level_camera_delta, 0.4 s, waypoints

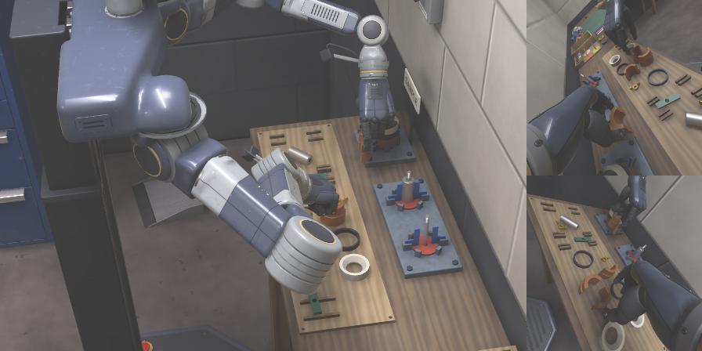R 39 1219 1311, -5 100 6, 74 0 68, 36, tips 15 12 124, 14 82 126, 7 44 74, -10 40 66, -21 39 59. L 172 1203 1539, -5 100 -1, -4 1 100, 23, tips 15 -20 124, 14 -72 125, 7 -45 63, -10 -43 56, -22 -42 51. Base. Camera 1299, -3 64 76, 100 5 0

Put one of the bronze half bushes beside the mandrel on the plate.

R500500500500500500500t500500500i500500500m500499499r500500500l500500500 L530499479501443499485t503469491i505530490m500500500r500501500l500500500 B500500500
